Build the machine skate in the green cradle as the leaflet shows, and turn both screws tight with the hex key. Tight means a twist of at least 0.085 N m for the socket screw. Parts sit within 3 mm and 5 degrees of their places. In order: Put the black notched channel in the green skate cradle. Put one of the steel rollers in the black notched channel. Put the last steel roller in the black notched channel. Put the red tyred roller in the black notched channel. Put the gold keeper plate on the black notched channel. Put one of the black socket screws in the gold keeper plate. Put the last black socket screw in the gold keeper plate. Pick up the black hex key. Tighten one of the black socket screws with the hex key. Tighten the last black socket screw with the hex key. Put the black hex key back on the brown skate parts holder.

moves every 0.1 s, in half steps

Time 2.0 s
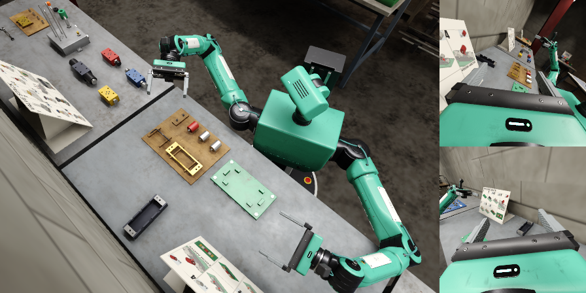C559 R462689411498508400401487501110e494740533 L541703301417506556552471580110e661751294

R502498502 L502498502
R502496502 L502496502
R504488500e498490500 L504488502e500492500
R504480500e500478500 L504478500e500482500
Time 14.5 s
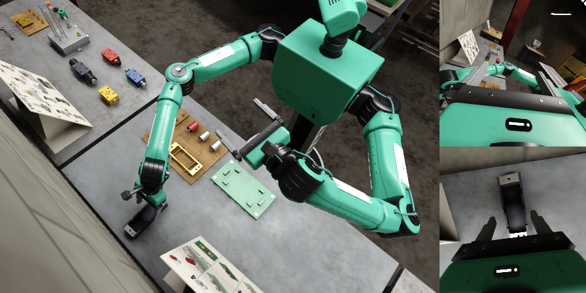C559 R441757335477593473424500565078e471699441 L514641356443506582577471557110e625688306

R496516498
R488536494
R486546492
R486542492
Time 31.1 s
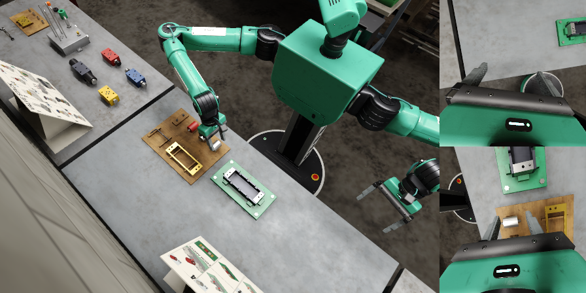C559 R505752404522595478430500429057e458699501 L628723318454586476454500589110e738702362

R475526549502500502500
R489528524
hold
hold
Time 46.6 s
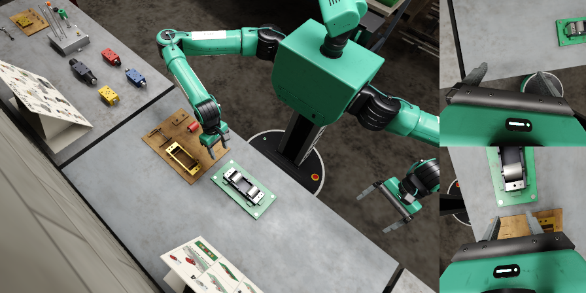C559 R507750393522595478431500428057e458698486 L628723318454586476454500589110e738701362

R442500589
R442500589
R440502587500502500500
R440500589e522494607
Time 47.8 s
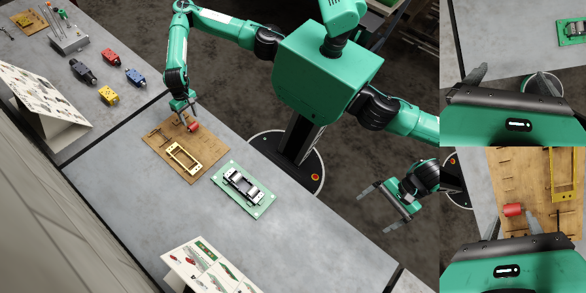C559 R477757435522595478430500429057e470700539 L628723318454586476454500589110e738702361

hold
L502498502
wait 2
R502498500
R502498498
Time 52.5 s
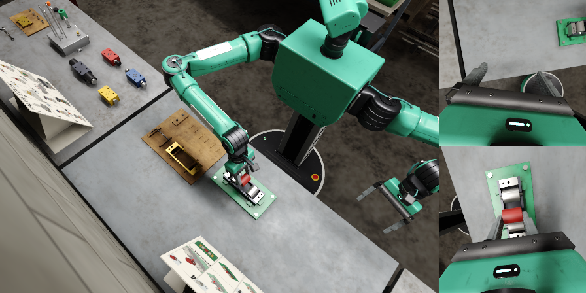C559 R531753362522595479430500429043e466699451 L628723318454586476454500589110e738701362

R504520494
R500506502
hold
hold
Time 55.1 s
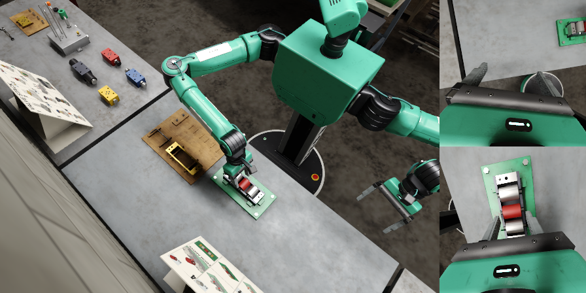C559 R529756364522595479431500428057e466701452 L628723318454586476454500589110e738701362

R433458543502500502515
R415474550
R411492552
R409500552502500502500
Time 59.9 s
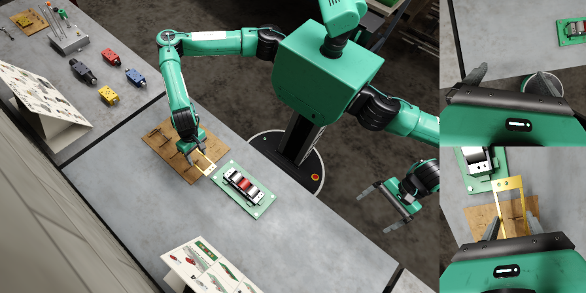C559 R489753384518597482430500429059e458698486 L628723318454586476454500589110e738702361

R591496454
R591498454
R591498454
R591498454
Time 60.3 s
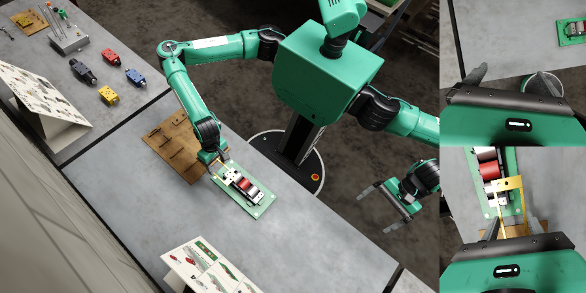C559 R508753374518597482430500429059e460698470 L628723318454586476454500589110e738702361

R589496454
R591498454e524492419
R587500456500500498500
R581506460
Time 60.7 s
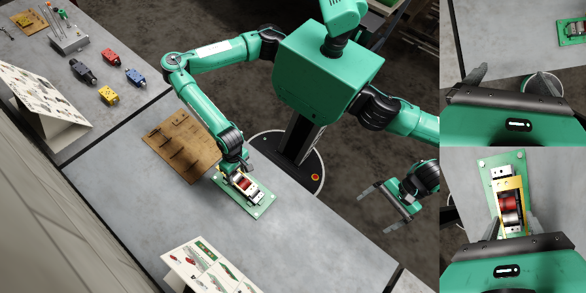C559 R527753364519597483430501428059e465697452 L628723318454586476454500589110e738702362

R557518473
R530524487
R510516498
hold
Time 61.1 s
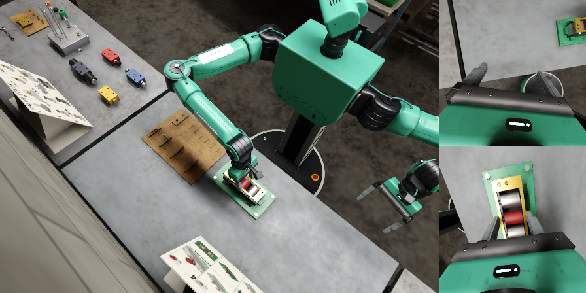C559 R533757361519597482430501429059e469699445 L628723318454586476454500589110e738702361

hold
hold
R500506502498498500500
R498514504
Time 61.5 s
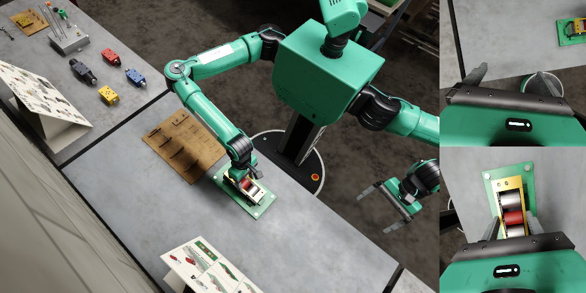C559 R533758361519596482431500428059e469700445 L628723318454586476454500589110e738702362

R498520504
R498518504
R500510502
hold
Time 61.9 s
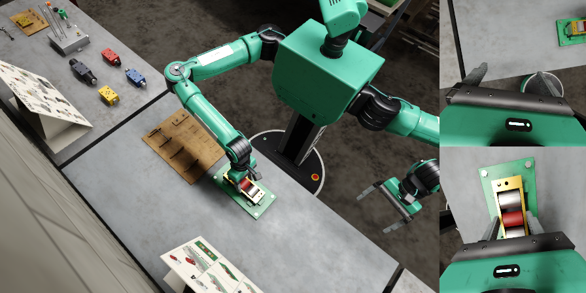C559 R533761361519596482431500428059e468702446 L628723318454586476454500589110e738702362

hold
hold
R500500504500500500514
R500500504500500500513
hold
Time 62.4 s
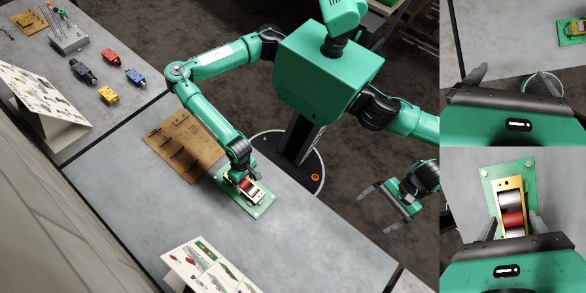C559 R533762361519596482431500428072e468702446 L628723318454586476454500589110e738702362

hold
R498486506
R492464512502500502500
R475452529504500504500
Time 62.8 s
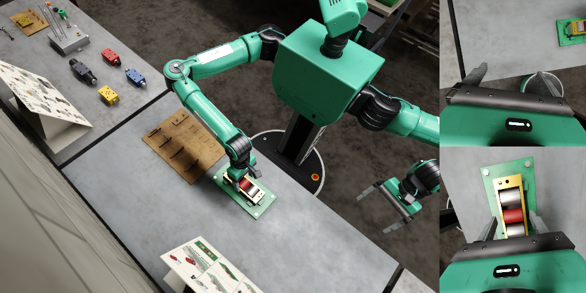C559 R531757362518597482431500428072e468700446 L628723318454586476454500589110e738702362

R455452553504498506500
R438466573504498506460
R430482582504498506460
R428496584506498504460e474490589
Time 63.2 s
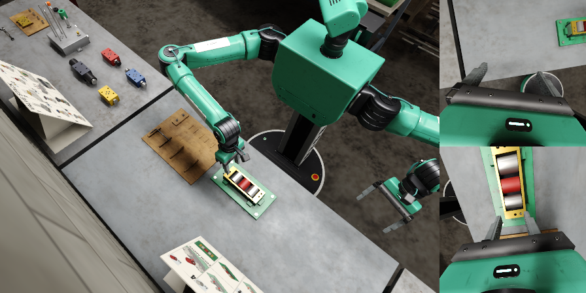C559 R518751377514598485432499427038e462696461 L628723318454586476454500589110e738702362

R428500584506498504473e478488594
R428502584506498506500
R430502586506498506500
R428502586506498506500
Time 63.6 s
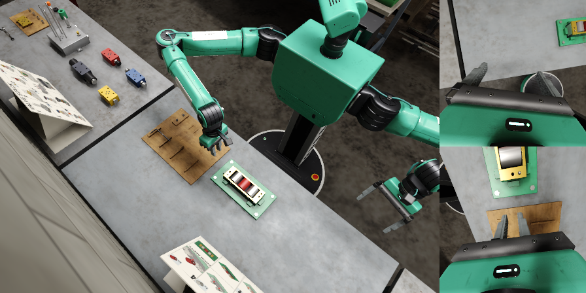C559 R503752395510599489433499426022e458694481 L628723318454586476454500589110e738702361

R428502586506500506500
R430502584506500506500
R430502584506498504500e508494590
R428502584506498504500
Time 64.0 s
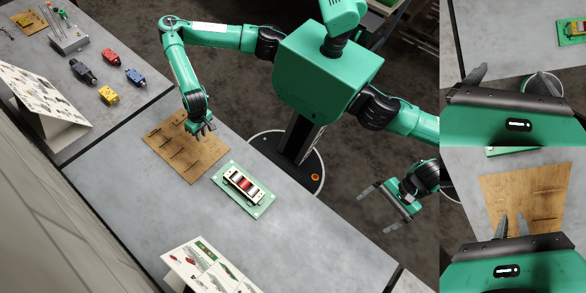C559 R487753412507600493434499425022e458694502 L628723318454586476454500589110e738702361

R428502584506498506500
R430504584506498506500
R430502586506498506500
R430504584506500506500
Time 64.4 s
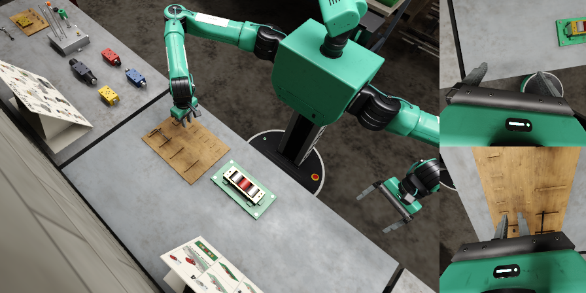C559 R472753430503600497435499424022e462695522 L628723318454586476454500589110e738702361

R432512583506500506500
R444522569504498504500
R463532545502498504500
R482530522502500502500
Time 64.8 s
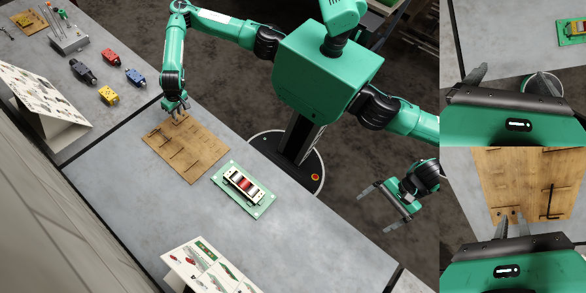C559 R462759442500600499435499424022e467697534 L628723318454586476454500589110e738702361

R494516508
hold
hold
hold
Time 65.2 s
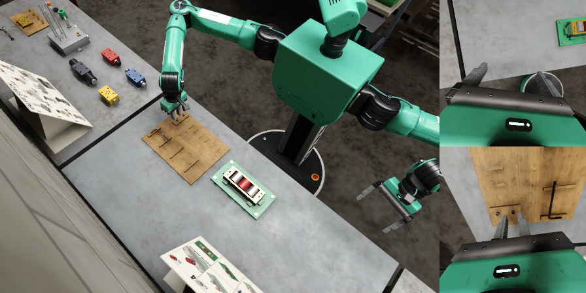C559 R461760442500600499435500424022e468698534 L628723318454586476454500589110e738702361

hold
hold
R502498500
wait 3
R500512500e496498494
R500526500e496500494
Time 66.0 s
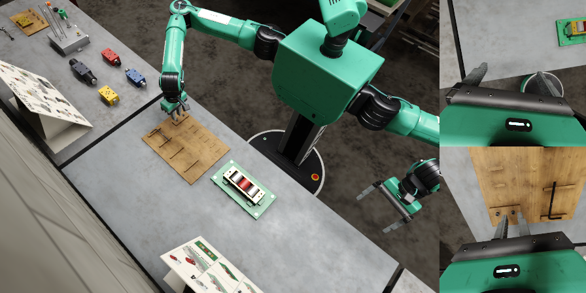C559 R461761442500600499435500424022e467697534 L628723318454586476454500589110e738702361

R500530500e496502492
R502526500
R502514500
hold
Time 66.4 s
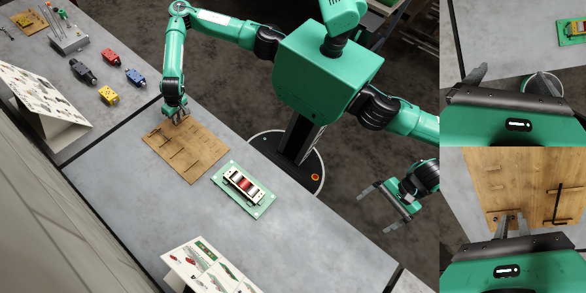C559 R461767442500600499435500424022e467698533 L628723318454586476454500589110e738702361

hold
R502498502500500500478
hold
R500500502
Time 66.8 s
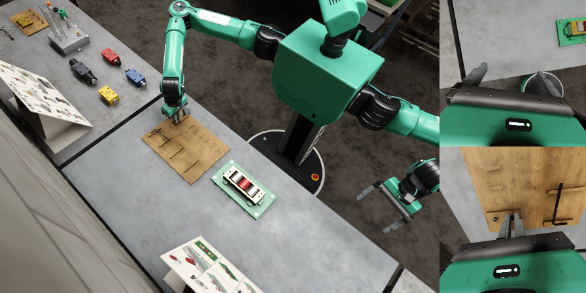C559 R461767442500600499435500424009e467698533 L628723318454586476454500589110e738702361

hold
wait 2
R502478502
R502456500
R508440494
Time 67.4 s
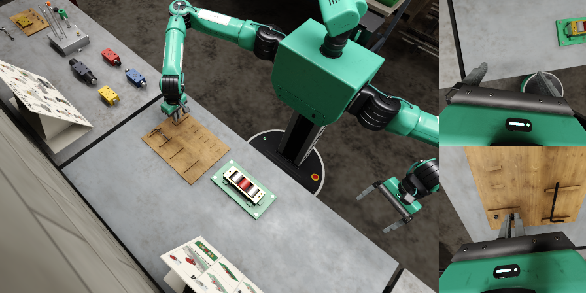C559 R461762442500600499435500424009e467697534 L628723318454586476454500589110e738702361

R516438484502494500500
R535444465502472500500
R549456445500448500500
R562474429500436500500e472486423
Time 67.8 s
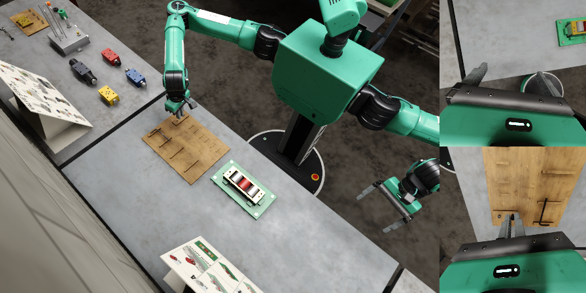C559 R468751435500600500451500413009e464695527 L628723318454586476454500589110e738702361

R570488424500436500500e472484411
R574496422500436498500
R572498422500436498500
R572498422498436500500
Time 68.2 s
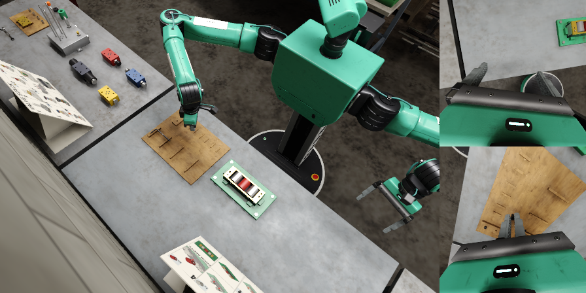C559 R483750418500600501497501400009e459692507 L628723318454586476454500589110e738702361

R572498422498436500500
R572500422500436500500e494494390
R572498422500436500500e500496390
R572498422498434498500e508496390
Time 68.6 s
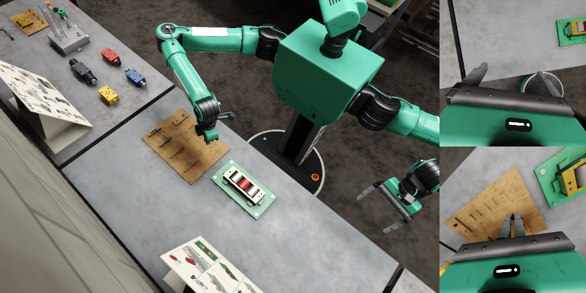C559 R498750401500600501544501410009e458691484 L628723318454586476454500589110e738702361

R572500422498434498500
R570498424498436500500
R572498424498436500500
R572498424500436500500
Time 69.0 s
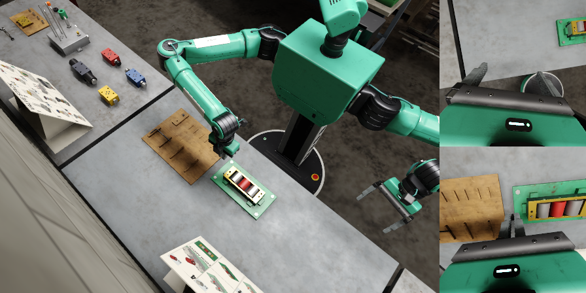C559 R513750384501600500581500441009e462692461 L628723318454586476454500589110e738701362

R572500424500436500500
R570498424498436498500
R570498424498436498500e550498405
R570498424498436500500
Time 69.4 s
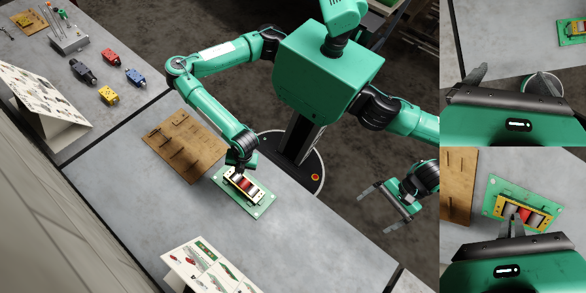C559 R528750367501600501599499485009e472692440 L628723318454586476454500589110e738702362

R572498424498436500500
R568502427498438500500
R561510435498442500500
R541520457498460500500
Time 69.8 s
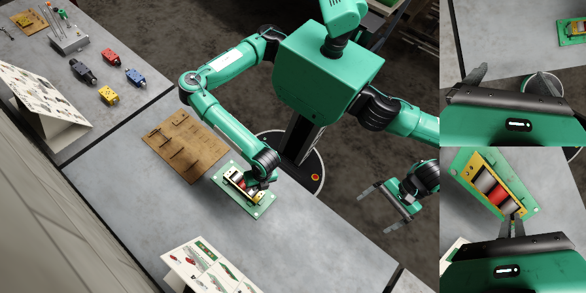C559 R543751351501600501595499530009e485693423 L628723318454586476454500589110e738702361

R520528480498482500500
R504520496
R500506502
hold
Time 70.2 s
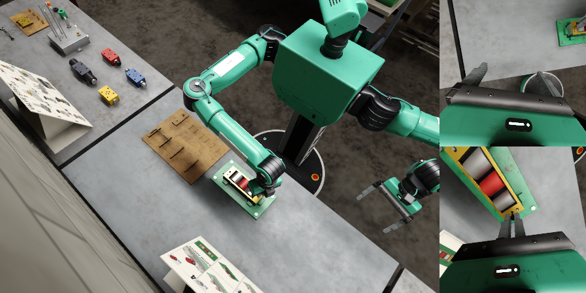C559 R545755348501600500593499538009e487695420 L628723318454586476454500589110e738702361

hold
hold
hold
R498498504
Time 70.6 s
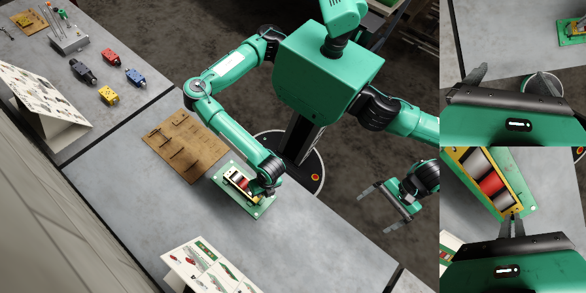C559 R545755348501600500593499538009e487695420 L628723318454586476454500589110e738702361

R498498506
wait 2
R500498502
hold
R500502502500498500500
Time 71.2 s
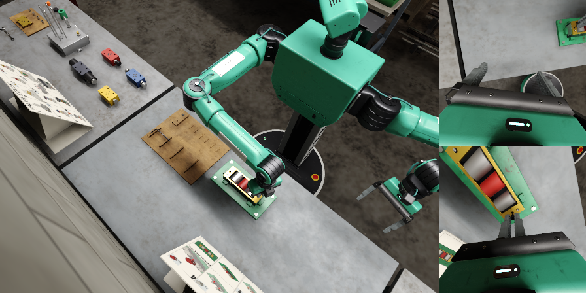C559 R545755348501600501593499538009e487695420 L628723318454586476454500589110e738702361

R500512502
R498518502
R498520502
R500516504
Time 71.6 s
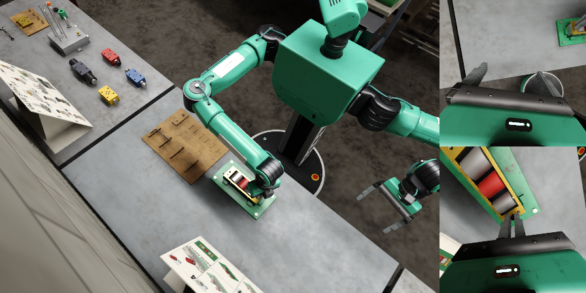C559 R545759348501600501592499539009e487697420 L628723318454586476454500589110e738702361

hold
R500502502
hold
hold
R500502502500544500500
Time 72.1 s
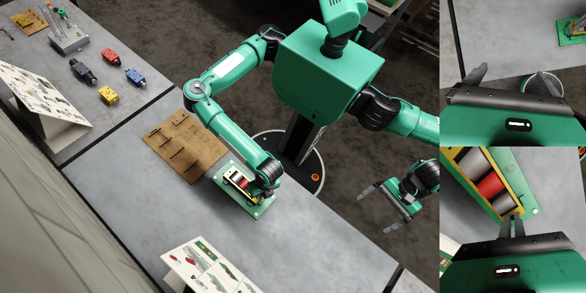C559 R545759348501600501593499536009e487698420 L628723318454586476454500589110e738702361

R500502502500590502500
R500502502500608502500
R500502502500608500500
R500502502498610500500
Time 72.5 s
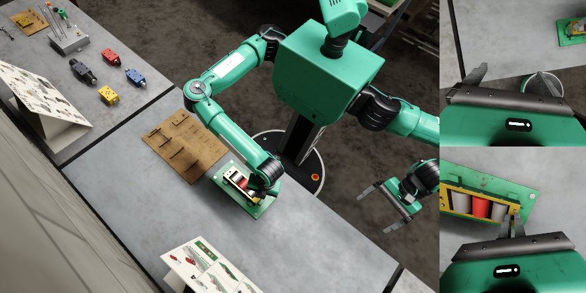C559 R545759348500600501592500460009e487698420 L628723318454586476454500589110e738702361

R500502502498610500500
R498502502500610500500
R498502502500610500500
R498502502500610500500
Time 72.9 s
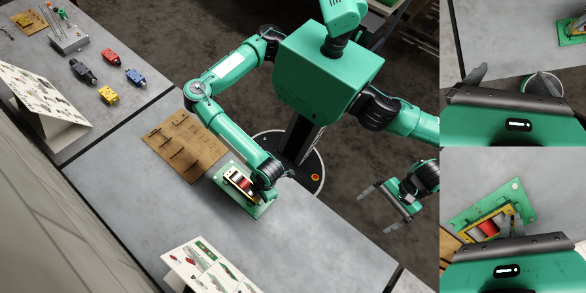C559 R545759348500600500534500406009e487698420 L628723318454586476454500589110e738702361

R498502502500610500500
R498502504500610500500
R498502504500610502500
R498502504500610502500
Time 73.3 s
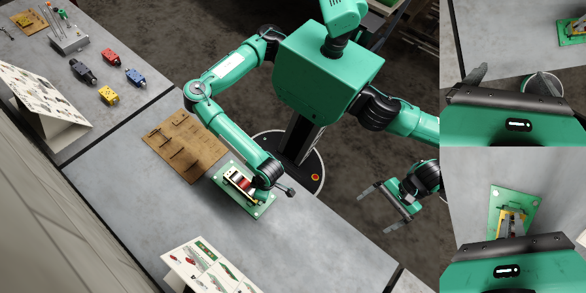C559 R545759348500600500456500410009e487698420 L628723318454586476454500589110e738702361

R498502504500610500500
R498502504500610500500
R498502504500610500500
R498500504500610502500e502494498
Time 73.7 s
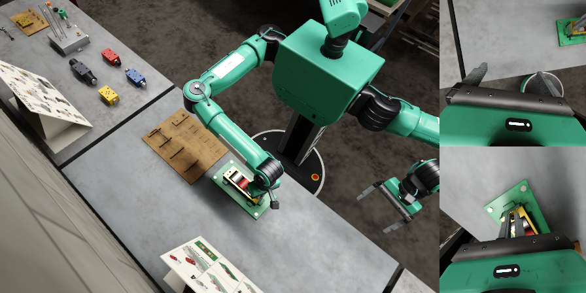C559 R545759348501600500405501469009e487699420 L628723318454586476454500589110e738702361

R500500504500610502500
R500500504500610500500
R500500504500608500500
R500500504502608500500
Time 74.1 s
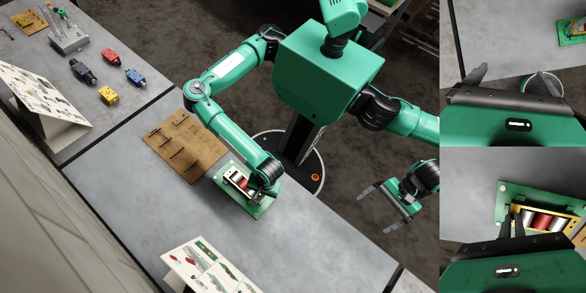C559 R545759348500600500412500547009e487698420 L628723318454586476454500589110e738702361

R500500504502610500500
R500500504500610500500
R500500504500608500500
R500500504500608500500
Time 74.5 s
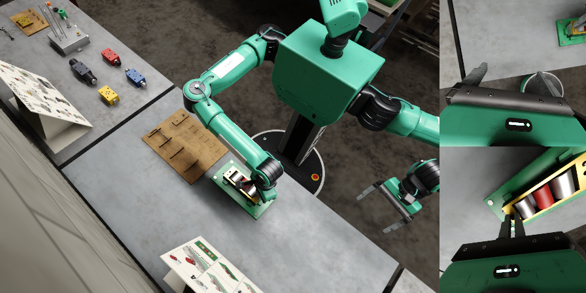C559 R545759348500600500472500596009e487698420 L628723318454586476454500589110e738702361

R500500504500610500500
R500500504500608500500
R500500504500602500500
R500500504500564500500
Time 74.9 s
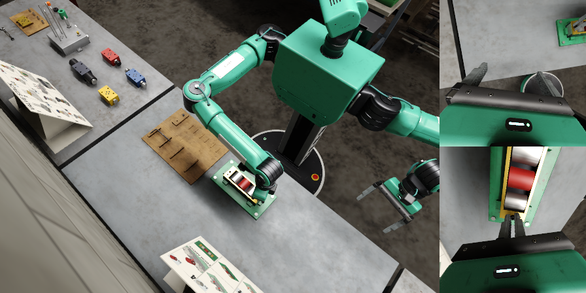C559 R545760348500600500545500589009e487698420 L628723318454586476454500589110e738702361

R500500504500524500500
hold
hold
R500500502502500500514
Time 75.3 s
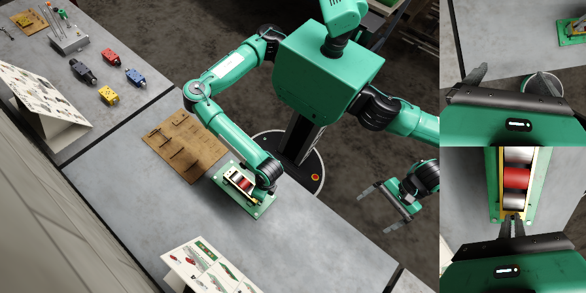C559 R545760348500600500549500587009e487699420 L628723318454586476454500589110e738702361

hold
hold
hold
R500494504498496500500
R500476504498482500500
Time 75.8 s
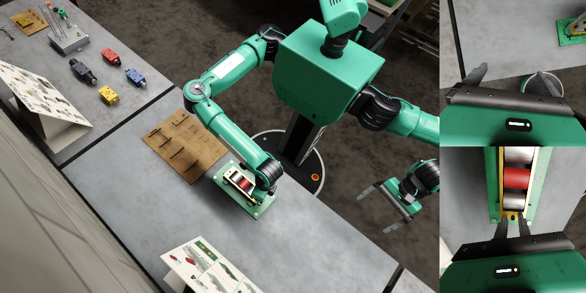C559 R545760348500600501548499588023e487699420 L628723318454586476454500589110e738702361

R496458508500466500500
R481450530500446500500
R463456555500430500500
R444470573500430500500
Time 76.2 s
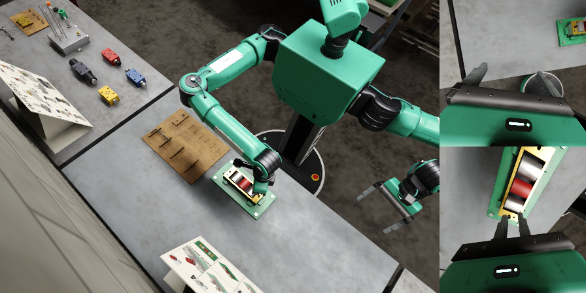C559 R541751354500600500513500599023e482694425 L628723318454586476454500589110e738702361

R438488585500436500500
R434500589500436500500
R434502591500434500500
R434504591502434500500e452500595
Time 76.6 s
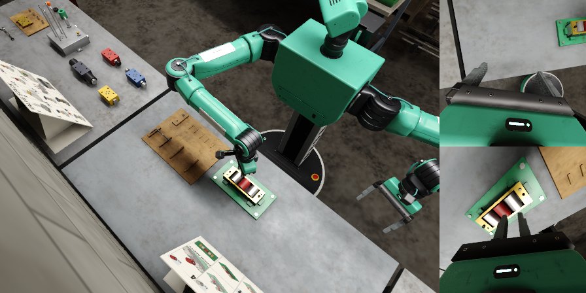C559 R527750371500600499465501594023e469694444 L628723318454586476454500589110e738702362

R434504591502434500500e456498601
R434504589502432500500
R434502589500432500500
R436504591500434500500
